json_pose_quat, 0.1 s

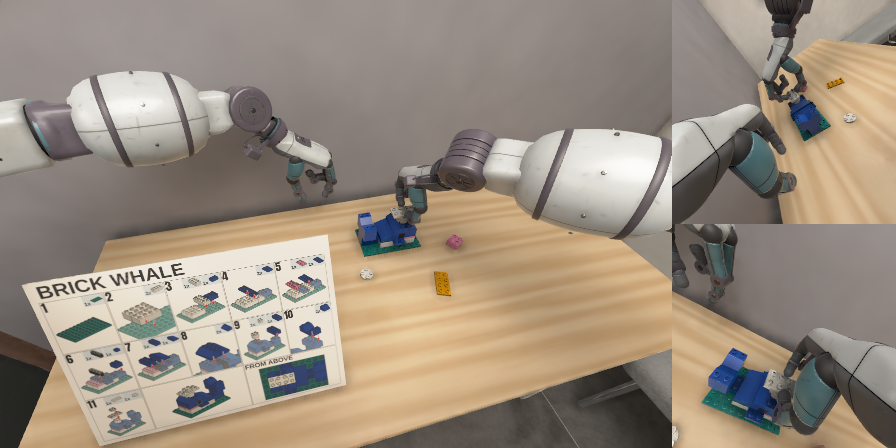R 771 -62 97, -3 5 -100, 94 35 -1, 13, tips 24 34 134, 26 80 136, 9 56 79. L 753 172 137, 1 -1 -100, -42 91 -1, 21, tips 21 -29 153, 23 -87 154, 9 -54 93. Base. Head 11 46. Camera 226 15 594, 68 13 -72, 19 -98 0
{"right": {"position": [0.771, -0.062, 0.097], "rotation": [0.028, -0.571, -0.820, -0.012], "gripper": 0.013, "thumb": [0.024, 0.034, 0.134], "index": [0.026, 0.080, 0.136], "middle": [0.009, 0.056, 0.079]}, "left": {"position": [0.753, 0.172, 0.137], "rotation": [0.006, -0.214, 0.977, -0.005], "gripper": 0.021, "thumb": [0.021, -0.029, 0.153], "index": [0.023, -0.087, 0.154], "middle": [0.009, -0.054, 0.093]}, "base": [0.000, 0.000, 0.000], "head": [0.189, 0.807]}

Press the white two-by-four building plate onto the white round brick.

{"right": {"position": [0.771, -0.062, 0.093], "rotation": [0.027, -0.572, -0.820, -0.012], "gripper": 0.000, "thumb": [0.025, 0.046, 0.129], "index": [0.028, 0.069, 0.131]}, "left": {"gripper": 0.020, "thumb": [0.022, -0.030, 0.153], "middle": [0.008, -0.054, 0.092]}, "head": [0.186, 0.808]}
